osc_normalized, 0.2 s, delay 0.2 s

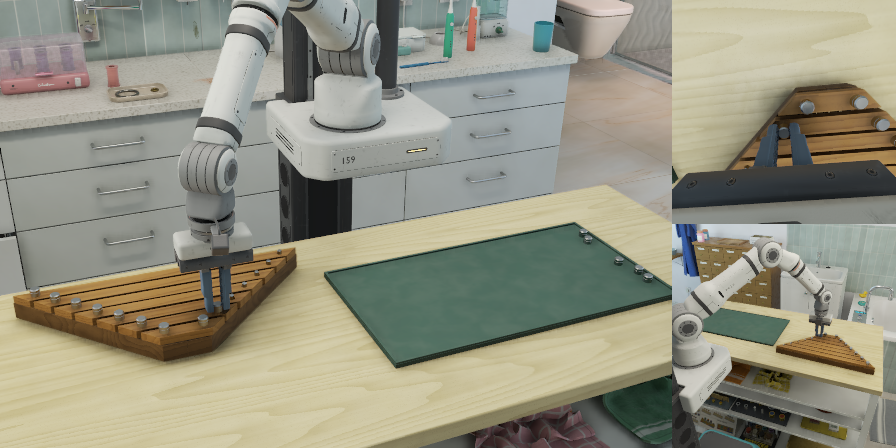R 543 -411 63, 1 0 -100, -1 -100 0, 14. Base. Camera 1626 -635 746, -83 32 -45, 36 93 1

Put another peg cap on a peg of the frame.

[0.000, 0.000, 0.000, -0.003, -0.007, 0.000, 0.52, 0.000, 0.000, 0.000]
